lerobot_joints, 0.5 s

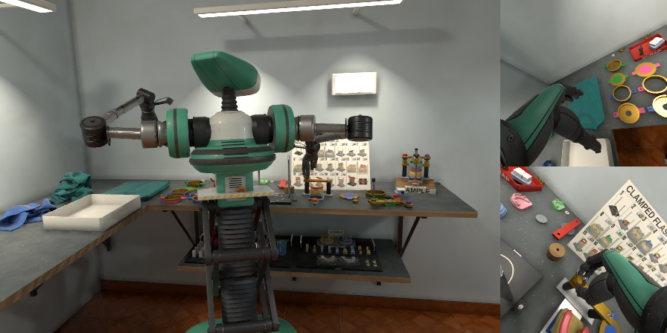R joints 95 114 -106 134 55 -47 41, 360 -409 106, 0 0 -100, 99 -14 0, 17, tips 14 31 123, 24 63 125, 6 63 125, -10 43 56, -22 42 51. L joints 83 94 -48 130 87 -83 37, 398 332 336, 0 1 -100, -100 -1 0, 96, tips 15 12 123, 21 -106 124, 4 -106 125, -13 -107 122, -28 -104 102. Torso joints 263. Base. Camera -1461 140 523, 97 -14 -19, -15 -99 -3
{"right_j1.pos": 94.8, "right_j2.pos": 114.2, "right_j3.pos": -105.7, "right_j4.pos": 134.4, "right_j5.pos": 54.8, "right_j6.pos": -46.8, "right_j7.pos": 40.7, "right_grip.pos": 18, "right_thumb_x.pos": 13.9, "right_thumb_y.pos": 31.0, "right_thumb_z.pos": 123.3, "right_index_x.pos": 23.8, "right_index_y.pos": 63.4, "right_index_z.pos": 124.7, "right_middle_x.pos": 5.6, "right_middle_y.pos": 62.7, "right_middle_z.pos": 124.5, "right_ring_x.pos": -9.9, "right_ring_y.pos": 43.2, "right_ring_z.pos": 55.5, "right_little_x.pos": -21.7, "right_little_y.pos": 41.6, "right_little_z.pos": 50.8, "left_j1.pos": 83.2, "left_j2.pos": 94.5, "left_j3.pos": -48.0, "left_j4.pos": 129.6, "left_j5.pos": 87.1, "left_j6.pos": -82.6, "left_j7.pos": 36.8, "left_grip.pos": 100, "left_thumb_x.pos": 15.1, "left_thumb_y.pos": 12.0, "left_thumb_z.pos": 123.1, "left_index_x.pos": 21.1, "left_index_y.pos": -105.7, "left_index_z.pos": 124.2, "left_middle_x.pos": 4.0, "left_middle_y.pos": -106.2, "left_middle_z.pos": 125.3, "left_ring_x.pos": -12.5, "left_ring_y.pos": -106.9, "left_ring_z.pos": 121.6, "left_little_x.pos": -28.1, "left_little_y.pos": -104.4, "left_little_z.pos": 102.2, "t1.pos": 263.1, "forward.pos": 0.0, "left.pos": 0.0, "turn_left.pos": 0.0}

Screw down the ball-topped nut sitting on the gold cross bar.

{"right_j1.pos": 93.6, "right_j2.pos": 115.6, "right_j3.pos": -103.6, "right_j4.pos": 130.6, "right_j5.pos": 72.6, "right_j6.pos": -40.8, "right_j7.pos": 12.6, "right_grip.pos": 21, "right_thumb_x.pos": 13.9, "right_thumb_y.pos": 29.8, "right_thumb_z.pos": 123.5, "right_index_x.pos": 23.8, "right_index_y.pos": 65.8, "right_index_z.pos": 125.0, "right_middle_x.pos": 5.6, "right_middle_y.pos": 64.9, "right_middle_z.pos": 124.9, "right_ring_x.pos": -10.1, "right_ring_y.pos": 43.5, "right_ring_z.pos": 55.3, "right_little_x.pos": -21.3, "right_little_y.pos": 41.6, "right_little_z.pos": 50.8, "left_j1.pos": 83.3, "left_j2.pos": 94.6, "left_j3.pos": -47.9, "left_j4.pos": 129.6, "left_j5.pos": 87.3, "left_j6.pos": -82.7, "left_j7.pos": 36.7, "left_grip.pos": 100, "left_thumb_x.pos": 15.1, "left_thumb_y.pos": 12.0, "left_thumb_z.pos": 123.1, "left_index_x.pos": 21.1, "left_index_y.pos": -105.7, "left_index_z.pos": 124.2, "left_middle_x.pos": 4.0, "left_middle_y.pos": -106.2, "left_middle_z.pos": 125.3, "left_ring_x.pos": -12.5, "left_ring_y.pos": -106.9, "left_ring_z.pos": 121.6, "left_little_x.pos": -28.1, "left_little_y.pos": -104.4, "left_little_z.pos": 102.2, "t1.pos": 262.3, "forward.pos": 0.0, "left.pos": -0.1, "turn_left.pos": 0.0}
